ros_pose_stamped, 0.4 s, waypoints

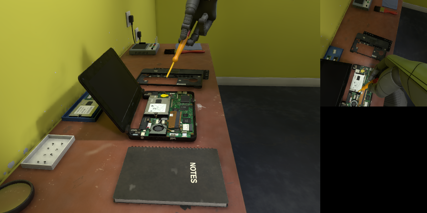R 398 399 210, -61 36 -70, 70 -15 -69, 6, tips 20 43 148, 31 67 150, 8 70 150, -14 52 67. Camera -289 379 359, 86 13 -49, 13 -99 -4
pose: {position: {x: 0.3976, y: 0.3987, z: 0.2101}, orientation: {x: -0.743, y: -0.546, z: 0.152, w: 0.356}}
gripper: {position: 0.0062}
thumb: {thumb_x: 0.0200, thumb_y: 0.0431, thumb_z: 0.1484}
index: {index_x: 0.0311, index_y: 0.0674, index_z: 0.1497}
middle: {middle_x: 0.0078, middle_y: 0.0696, middle_z: 0.1501}
ring: {ring_x: -0.0135, ring_y: 0.0515, ring_z: 0.0670}

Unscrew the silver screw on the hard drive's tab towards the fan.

pose: {position: {x: 0.3709, y: 0.4162, z: 0.2210}, orientation: {x: -0.780, y: -0.567, z: 0.155, w: 0.215}}
gripper: {position: 0.0000}
thumb: {thumb_x: 0.0201, thumb_y: 0.0481, thumb_z: 0.1472}
index: {index_x: 0.0305, index_y: 0.0652, index_z: 0.1492}
middle: {middle_x: 0.0081, middle_y: 0.0667, middle_z: 0.1488}
ring: {ring_x: -0.0136, ring_y: 0.0515, ring_z: 0.0684}
